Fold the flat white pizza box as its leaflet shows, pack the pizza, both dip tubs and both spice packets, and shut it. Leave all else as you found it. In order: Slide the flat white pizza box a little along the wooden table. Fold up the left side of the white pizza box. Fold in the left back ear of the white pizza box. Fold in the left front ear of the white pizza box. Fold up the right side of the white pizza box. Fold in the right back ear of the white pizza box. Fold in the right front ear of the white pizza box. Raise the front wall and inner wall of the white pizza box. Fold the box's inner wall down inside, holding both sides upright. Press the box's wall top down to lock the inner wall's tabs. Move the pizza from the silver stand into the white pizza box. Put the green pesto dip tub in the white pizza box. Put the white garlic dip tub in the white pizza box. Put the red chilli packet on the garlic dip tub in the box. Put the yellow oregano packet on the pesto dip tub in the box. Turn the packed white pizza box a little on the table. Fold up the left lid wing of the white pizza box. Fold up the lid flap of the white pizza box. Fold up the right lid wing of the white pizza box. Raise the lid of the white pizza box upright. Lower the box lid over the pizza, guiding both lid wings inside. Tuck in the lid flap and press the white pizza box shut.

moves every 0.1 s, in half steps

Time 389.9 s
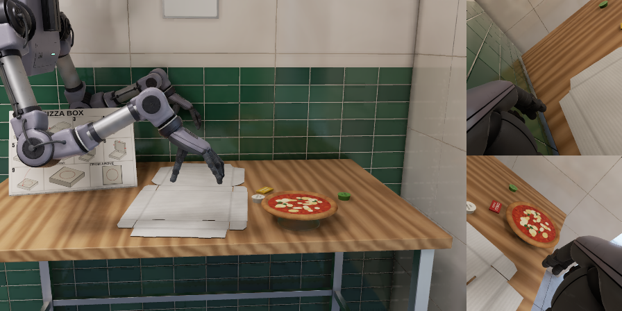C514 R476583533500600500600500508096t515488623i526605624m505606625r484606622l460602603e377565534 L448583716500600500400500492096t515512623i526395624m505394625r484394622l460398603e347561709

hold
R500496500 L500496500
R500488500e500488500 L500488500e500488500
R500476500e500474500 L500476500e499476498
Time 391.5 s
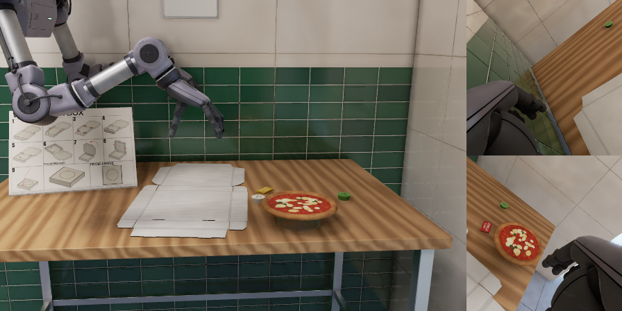C514 R476553533500600499600500508096t515488623i526605624m505606625r484606622l460602603e377537534 L448553715500600500400500492096t515512623i526395624m505394625r484394622l460398603e348533709

R501464504e500460500 L501460504e500460500
R501464504e498460501 L499460506e500460500
R500462503e500460500 L499458506e498460501
R500460503e500460500 L501458504e501460502
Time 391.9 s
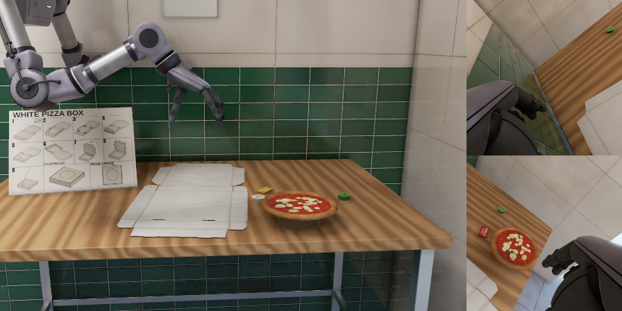C514 R476544533500600499600500508096t515488623i526605624m505606625r484606622l460602603e377528534 L448545715500600500400500492096t515512623i526395624m505394625r484394622l460398603e348525709

R501462504e500460500 L501460504e500460500
R501470504e497462502 L499468506e498462497
R500480503e495470503 L499478506e497470495
hold
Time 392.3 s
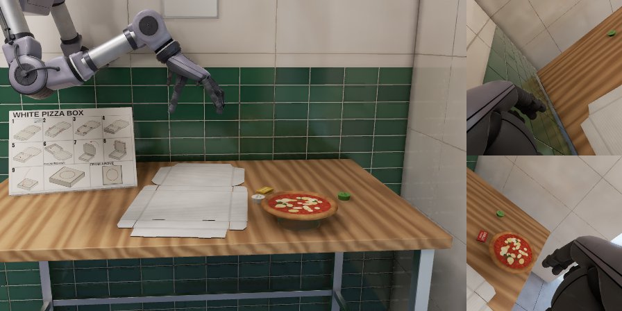C514 R476538533500600500600500508096t515488623i526605624m505606625r484606622l460602603e377520534 L448539716500600500400500492096t515512623i526395624m505394625r484394622l460398603e347517709

R498500501
hold
hold
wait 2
B503497500
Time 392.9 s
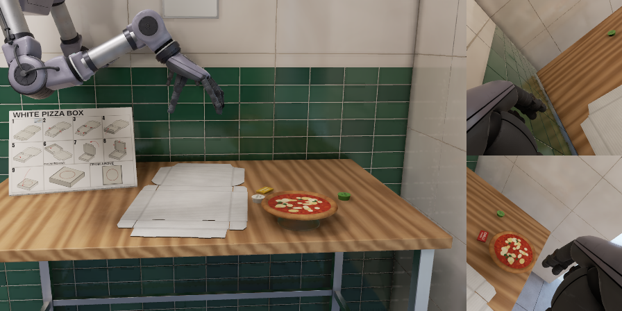C514 R476538533500600500600500508096t515488623i526605624m505606625r484606622l460602603e377520534 L448539716500600500400500492096t515512623i526395624m505394625r484394622l460398603e347517709

B508492500
B515487500
B521482500
L502498499 B526477500
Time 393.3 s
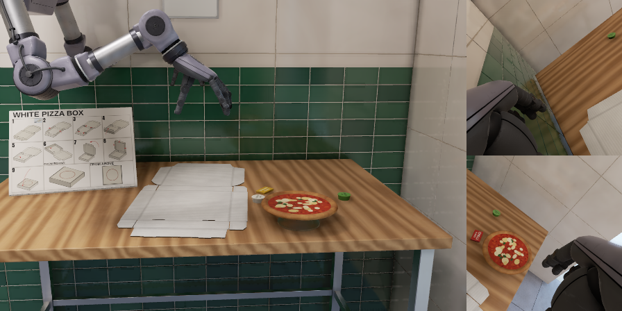C514 R482538529500600500600500508096t515488623i526605624m505606625r484606622l460602603e383520529 L454539712500600500400500492096t515512623i526395624m505394625r484394622l460398603e353516704

B531472499
B536468499
B541464500
B544461500
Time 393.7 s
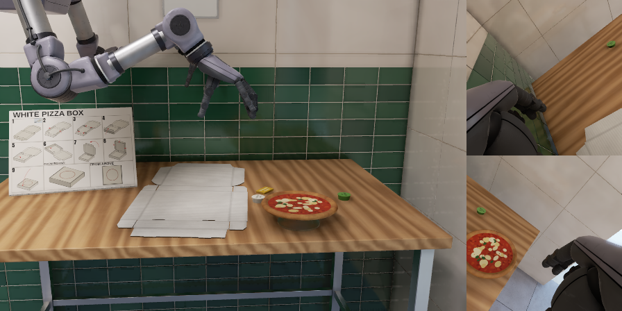C514 R496538518500600500600500508096t515488623i526605624m505606625r484606622l460602603e399520517 L468539701500600500400500492096t515512623i526395624m505394625r484394622l460398603e370516691

B547458499
B549456499
B552454500
B552454500
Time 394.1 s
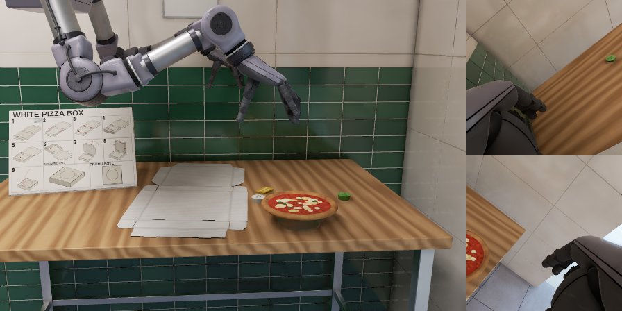C514 R521538498500600500600500508096t515488623i526605624m505606625r484606622l460602603e422520499 L494539681500600500400500492096t515512623i526395624m505394625r484394622l460398603e393516674

B553453499
B551454499
B552454500
B549456500
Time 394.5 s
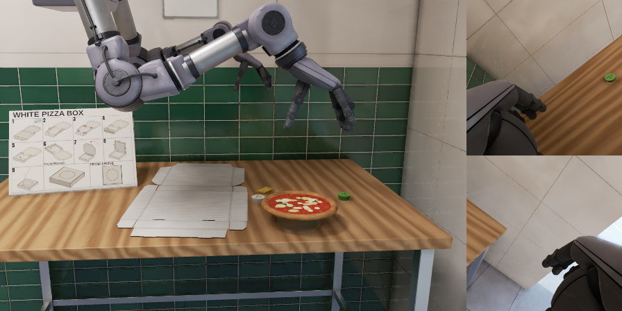C514 R546538479500600500600500507096t515488623i526605624m505606625r484606622l460602603e446520480 L519539662500600500400500493096t515512623i526395624m505394625r484394622l460398603e418516655

B546458499
B545460499
B541464500
B536468500
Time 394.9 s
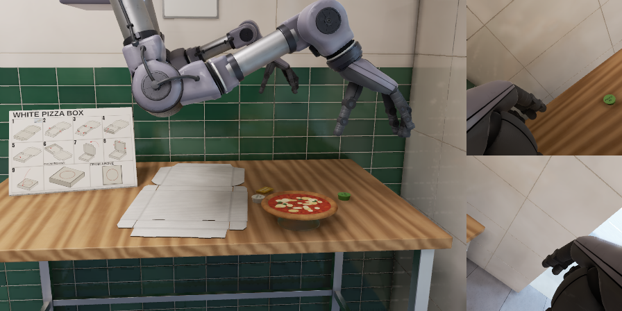C514 R566538463500600500600500507096t515488623i526605624m505606625r484606622l460602603e467520464 L540539646500600500400500493096t515512623i526395624m505394625r484394622l460398603e439517639

B531472500
B526477499
B520482500
B515486500
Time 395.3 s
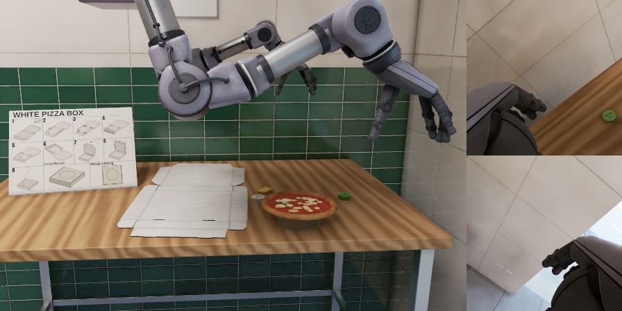C514 R579538453500600500600500507096t515488623i526605624m505606625r484606622l460602603e480520455 L553539636500600500400500493096t515512623i526395624m505394625r484394622l460398603e451517629

B509492500
hold
hold
hold
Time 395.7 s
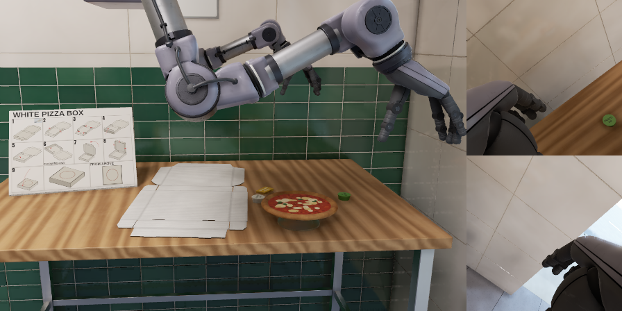C514 R581538451500600500600500507096t515488623i526605624m505606625r484606622l460602603e482520453 L555539634500600500400500493096t515512623i526395624m505394625r484394622l460398603e454517627

hold
hold
hold
L501498504500498497500
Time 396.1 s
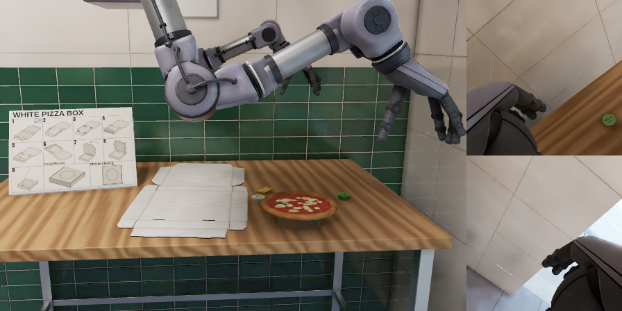C514 R581538451500600500600500507096t515488623i526605624m505606625r484606622l460602603e482520453 L555539634500600500400500493096t515512623i526395624m505394625r484394622l460398603e454516628

L502496510503494493500
L503494518508488490500
L506490523510486486500
L506486525511484480500
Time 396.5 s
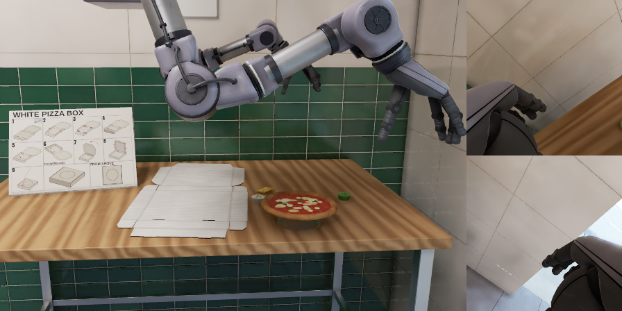C514 R581538451500600500600500507096t515488623i526605624m505606625r484606622l460602603e482520453 L556537639509599506402510484096t515512623i526395624m505394625r484394622l460398603e451517628

L505478531514482475500
L503470529515484470500
L503462525518486466500
L501454519520488462500
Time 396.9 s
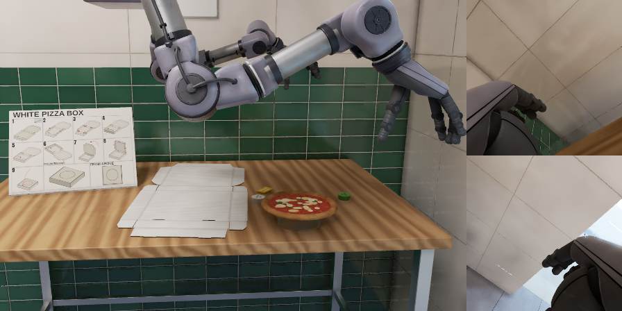C514 R581538451500600500600500507096t515488623i526605624m505606625r484606622l460602603e482520453 L558530645527595518408531476096t515512623i526395624m505394625r484394622l460398603e444517628

L499446508520494459500
L495438493522502458500
L492434474523510457500
L486438451523520460500
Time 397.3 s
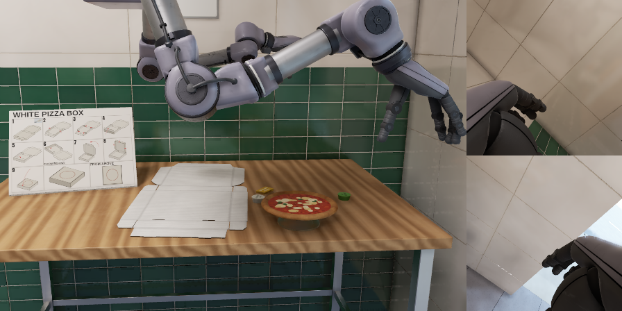C514 R581538451500600500600500507096t515488623i526605624m505606625r484606622l460602603e482520453 L557515643558575532425564487096t515512623i526395624m505394625r484394622l460398603e434516627

L478444427522530462500
L472456405521538468500
L463474382520548476500
L453496367519554489500e446480503
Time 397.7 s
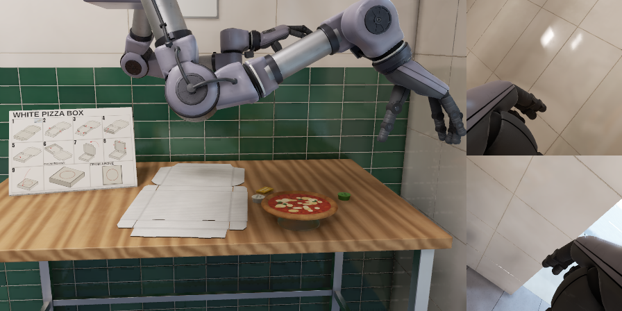C514 R581538451500600500600500507096t515488623i526605624m505606625r484606622l460602603e482520453 L551506620580556521440578519096t515512623i526395624m505394625r484394622l460398603e422513627

L439520357519560499500e446476503
L425544355517562510500
L411566359518562522500
L400584377519558531500
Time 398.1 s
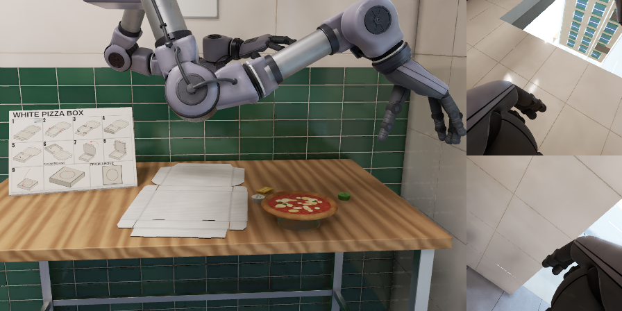C514 R581538451500600500600500507096t515488623i526605624m505606625r484606622l460602603e482520453 L536515592580561498449569550096t515512623i526395624m505394625r484394622l460398603e410508627

L386598397519552541500
L374606415520548547500
L367608439523542550500
L368602461522534553500
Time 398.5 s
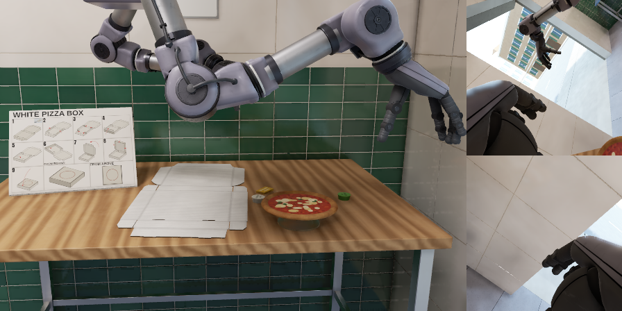C514 R581538451500600500600500507096t515488623i526605624m505606625r484606622l460602603e482520453 L505541572549586487453539579096t515512623i526395624m505394625r484394622l460398603e399501627

L371596483525526553500
L375588499527520552500
L383572511526514548500
L398556518524510542500
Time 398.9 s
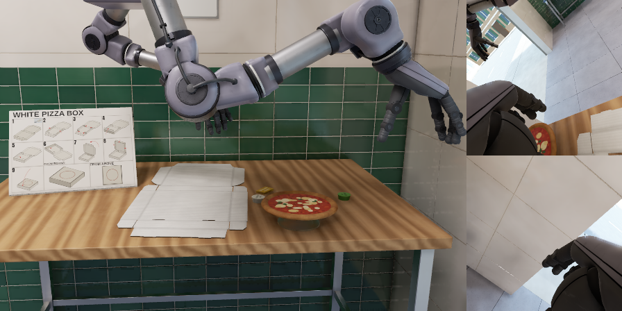C514 R581538451500600500600500507096t515488623i526605624m505606625r484606622l460602603e482520453 L477560573514599502455505589096t515512623i526395624m505394625r484394622l460398603e393495628

L411544523522508536500
L427534524521504529500
L443524523518502522500
L458516517513502515500
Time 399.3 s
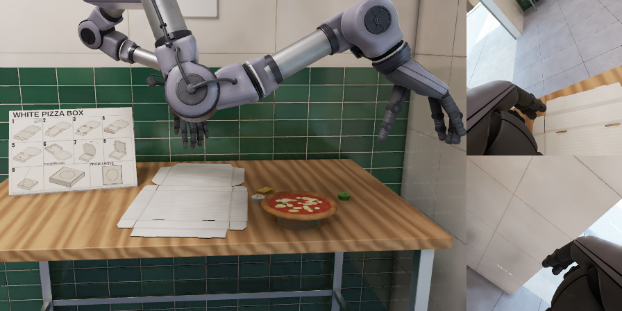C514 R581538451500600500600500507096t515488623i526605624m505606625r484606622l460602603e482520453 L461566578495599516459483590096t515512623i526395624m505394625r484394622l460398603e390491629

L474510511508502511500
hold
L498500501501500502500
L500500500
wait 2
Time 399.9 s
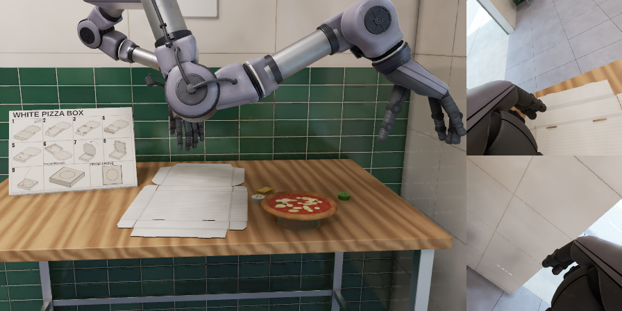C514 R581538451500600500600500507096t515488623i526605624m505606625r484606622l460602603e482520453 L459567579492598519460479589096t515512623i526395624m505394625r484394622l460398603e389490629

Lm500502500
Lm500519499r501511501l501502501
Lm500544485r504542494l505524507
Li500501500m500555462r505563467l511553495
Lm500541456r503550447l512560467
